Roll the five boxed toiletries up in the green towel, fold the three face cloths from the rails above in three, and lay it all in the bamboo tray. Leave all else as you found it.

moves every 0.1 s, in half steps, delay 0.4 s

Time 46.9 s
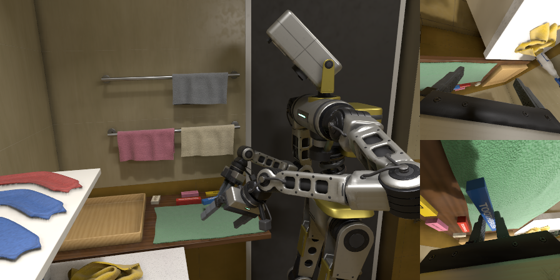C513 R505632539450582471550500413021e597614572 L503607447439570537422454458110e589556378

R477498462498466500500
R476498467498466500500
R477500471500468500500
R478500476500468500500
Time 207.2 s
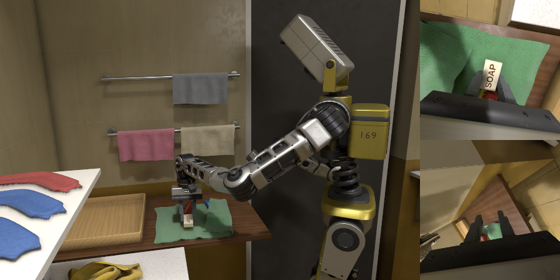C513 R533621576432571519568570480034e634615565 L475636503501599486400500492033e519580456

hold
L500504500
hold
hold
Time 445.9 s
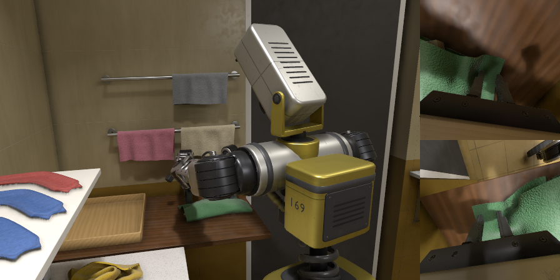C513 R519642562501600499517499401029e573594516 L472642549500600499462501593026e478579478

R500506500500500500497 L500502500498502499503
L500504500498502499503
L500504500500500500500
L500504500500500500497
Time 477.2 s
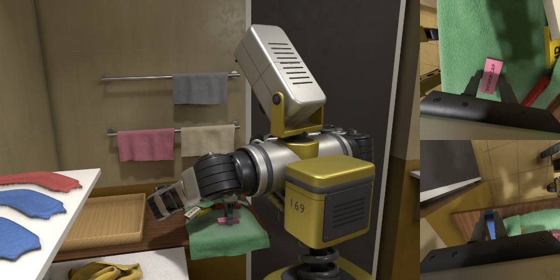C513 R541628557492598516517517403017e615568530 L513641509500600500483500599039e461597460

L500494500
L500486500
L500478500499500502500e496480509
L500474500e491470513
L497470501499496502500e488466514
L490468500501490503504e484466509
L464464503503482507500e473460501
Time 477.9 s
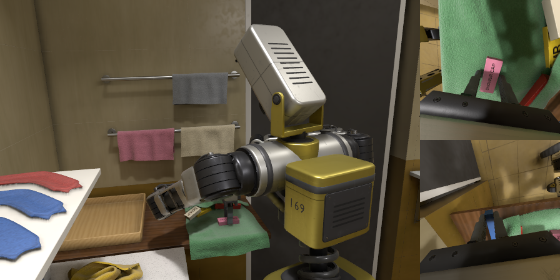C513 R541628557492598516517517403017e615567530 L513639509500600500483500599039e461596461

L437464508504474508500e461452490
L414468512504470508500e454458479
L406474514503470507504e459472472
L415484515503470502500e464482471
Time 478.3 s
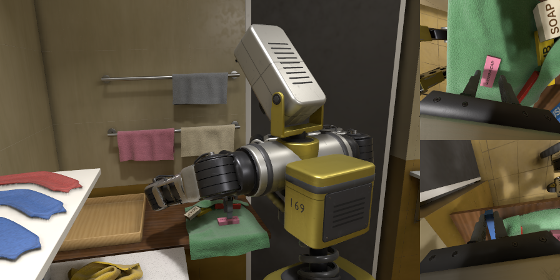C513 R541628557492598516517517403017e615568530 L511633509498600500478499598043e457588463

L428492517505472496500e471492471
L441498520505474489500
L448502520503474485500
L457504521503478485500
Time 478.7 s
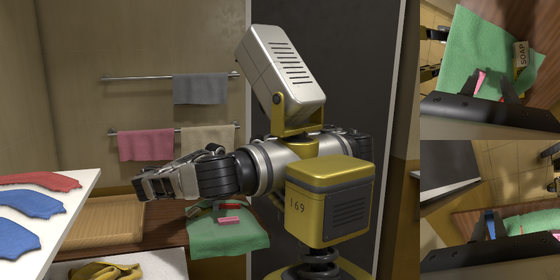C513 R541628557492598516517517403017e615567530 L495627512493600502460495592047e450582459

L465504520505482486500
L475506515503486488500
L483504510503488492500
L491502506
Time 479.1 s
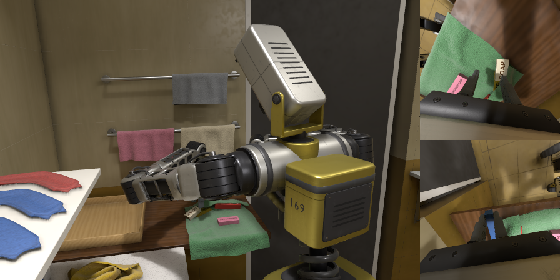C513 R541628557492598516517517403017e615567530 L482626516499600504442496581047e445581453

hold
hold
L496506499502500497500
L491512499504500493500
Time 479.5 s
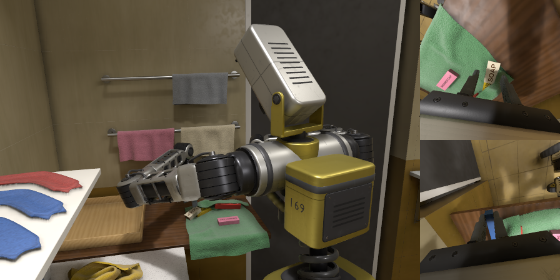C513 R541628557492598516517517403017e615567530 L476627519507600506433500574047e443582450

L488518499508500491500
L488522499510502490500
L491526499511500488500
L494528501511500488500
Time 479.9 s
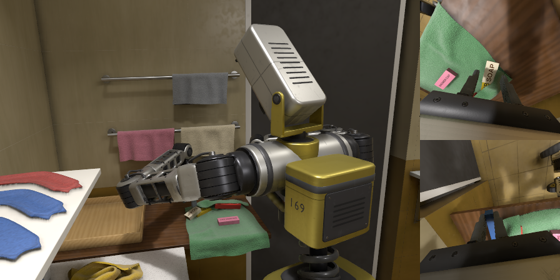C513 R541628557492598516517517403017e615567530 L475628519509599508432500574047e442583449

L499530502508500491500
L501530503
L504528505
L507524504
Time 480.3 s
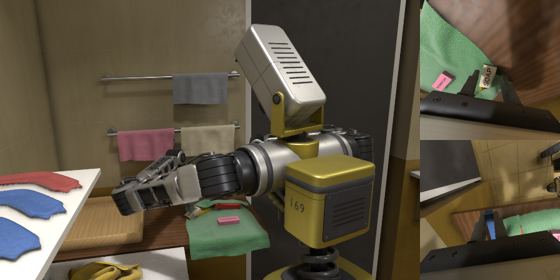C513 R541628557492598516517517403017e615567530 L473632519516598514433500574047e440586444

L507520504
L505514503
hold
hold
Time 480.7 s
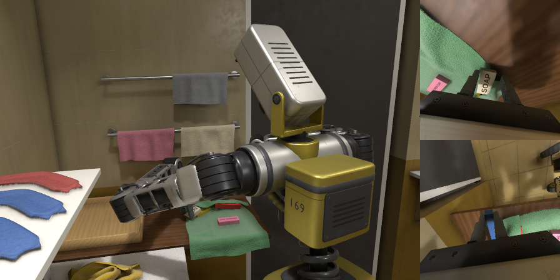C513 R541628557492598516517517403017e615567530 L473638520520596517433500574047e441589442

L500500500
hold
hold
L500500500500500500495
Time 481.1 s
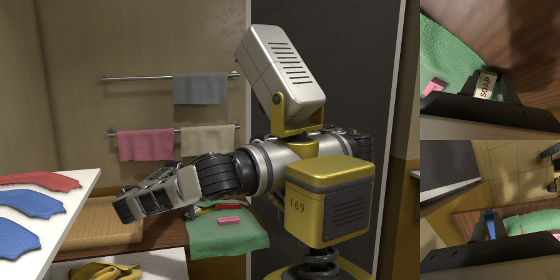C513 R541628557492598516517517403017e615567530 L474641521519597517433500574047e442590442

hold
L500500500500500500495
hold
L500500500500500500495
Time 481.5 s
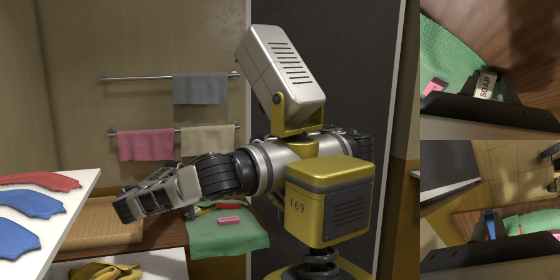C513 R541628557492598516517517403017e615567530 L474641521519597517433500574047e442590442

hold
hold
L500500500500500500495
hold
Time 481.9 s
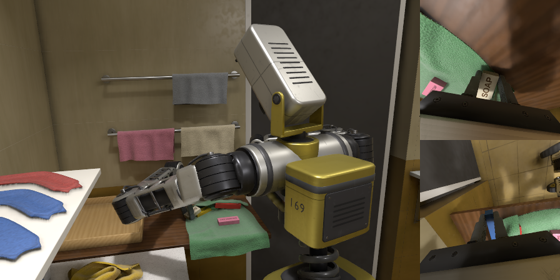C513 R541628557492598516517517403017e615567530 L474641521519597517433500574035e442590442

hold
hold
hold
hold
hold
hold
hold
hold
hold
hold
hold
hold
hold
hold
hold
hold
hold
hold
hold
L500500500500500500504
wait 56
L499494497
L498488492
L499484487
L500482483499502502500
